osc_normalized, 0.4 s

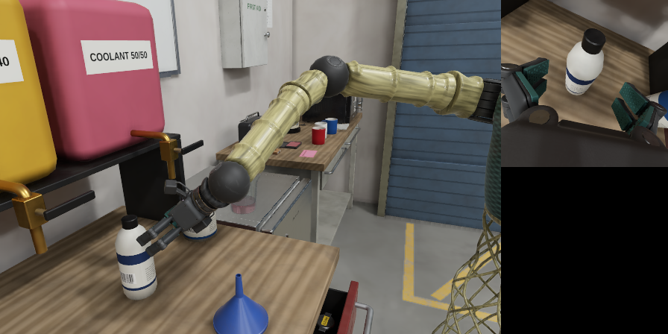R 1089 -124 1095, 68 -41 -61, -51 -86 0, 112. Camera 1057 621 1496, -24 -91 -33, -96 26 -3

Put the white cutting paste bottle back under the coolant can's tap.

[0.023, 0.021, 0.000, -0.005, -0.009, 0.006, -0.99]
